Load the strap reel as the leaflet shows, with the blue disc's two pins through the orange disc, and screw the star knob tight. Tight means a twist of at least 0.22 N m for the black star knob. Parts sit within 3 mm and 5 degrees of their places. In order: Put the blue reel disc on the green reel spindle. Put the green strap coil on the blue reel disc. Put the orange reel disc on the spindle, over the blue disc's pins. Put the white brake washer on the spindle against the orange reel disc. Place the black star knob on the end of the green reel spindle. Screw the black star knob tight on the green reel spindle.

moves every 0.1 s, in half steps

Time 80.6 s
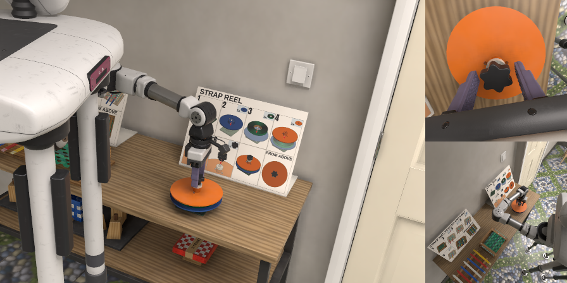C526 R506696572500600500471500404054e427627616

hold
hold
R500500500500468500500
R500500500500436500500
R498500499499408502500
R498500499499392502500
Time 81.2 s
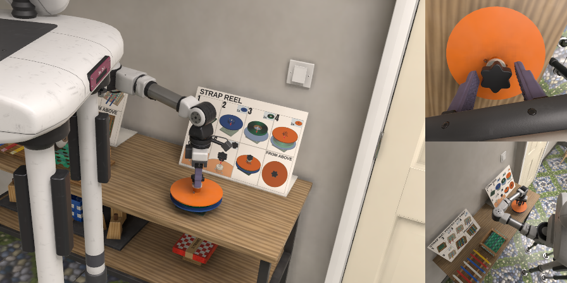C526 R506696572500600500501500400054e427626616

R500500500500382500500
R500500500500380500500e500498500
R501500498498380499500
R501500498498380499500
R500498500498382499500
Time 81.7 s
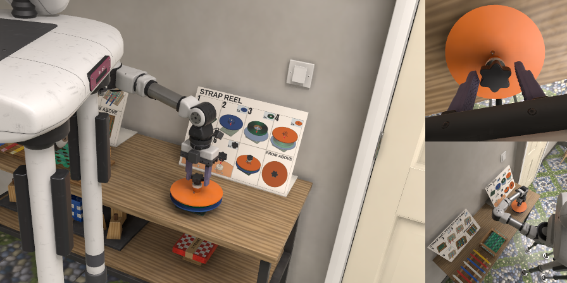C526 R506696572500600500587500451054e427625615

R500498500497382501500
R500500500497380501500
R500500500499380502500
R500500500500380500500
R500500500500380500500
